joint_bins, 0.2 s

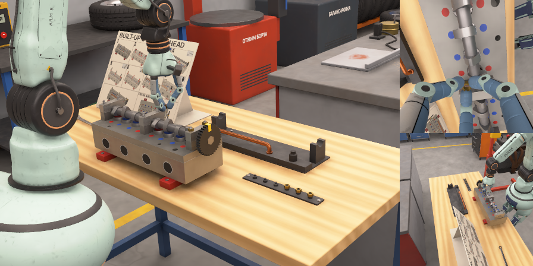R joints 12 -1 128 2 43 -138, 323 -69 180, 1 -1 -100, -57 82 -2, 9, tips 0 -12 146, 11 6 146, -11 6 146. Torso joints 244. Base. Camera -793 -885 655, 78 50 -38, 51 -86 -6

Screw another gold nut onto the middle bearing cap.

111 114 139 125 131 67 0 128 128 128 127 128 128 128 128 128 128 128 128 128
